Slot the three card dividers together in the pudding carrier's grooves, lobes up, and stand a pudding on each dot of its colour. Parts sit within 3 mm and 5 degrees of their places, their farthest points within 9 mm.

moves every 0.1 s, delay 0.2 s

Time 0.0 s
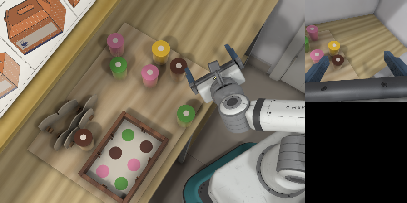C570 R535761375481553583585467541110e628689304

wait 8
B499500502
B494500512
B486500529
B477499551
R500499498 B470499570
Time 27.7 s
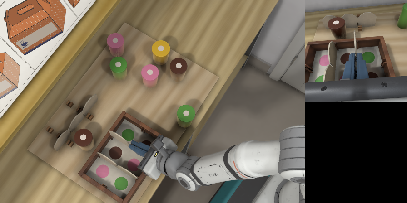C570 R484808327431556545554499584002e569693294

R500514500
R500513500
R500512500
R500510500
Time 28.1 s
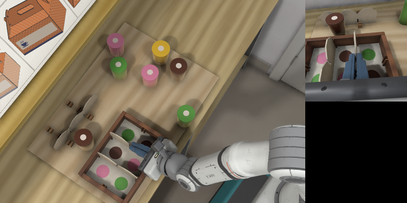C570 R484813327430556545554500584002e564696295

R500508500
R500505500
hold
R500503500
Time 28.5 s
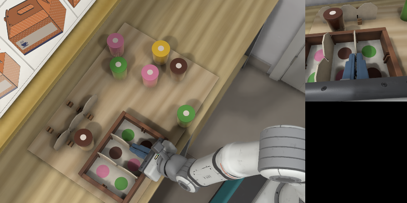C570 R484816327430556545554500584002e561697295

hold
hold
hold
hold
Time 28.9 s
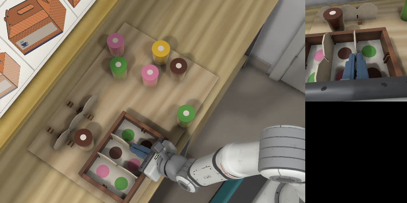C570 R484816327430556545554500584002e561697295

hold
hold
R500500500
hold
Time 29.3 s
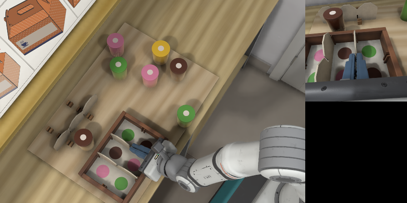C570 R484816327430556545554500584002e562697295

hold
hold
hold
hold
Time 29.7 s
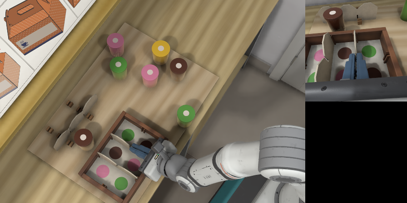C570 R484816327430556545554500584002e562697295

hold
hold
R500500500500500500512
hold
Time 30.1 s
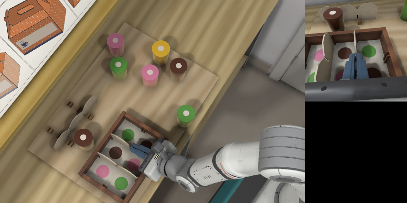C570 R484816327430556545554500584002e562697295

hold
hold
hold
R500496500
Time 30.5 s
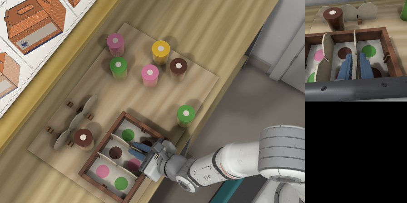C570 R484816327431556545554500584014e562697295

R499491500
R496485502501498498500
R492481506500495494500
R487482510499491489500
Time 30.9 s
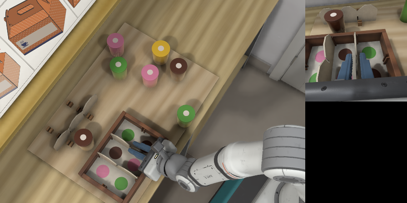C570 R484813327431557545554499584014e565696295

R483488512498489486500
R481494512497488485500
R480497512496486486500
R481497511495485488500
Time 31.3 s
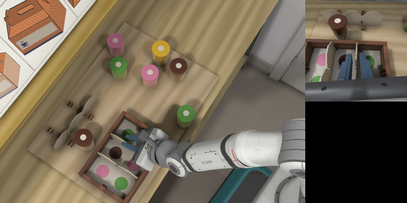C570 R478808332436569534541493591014e570693298

R482499511495484489500
R482500510494483491500
R482499510493482493500
R482499508493481496500
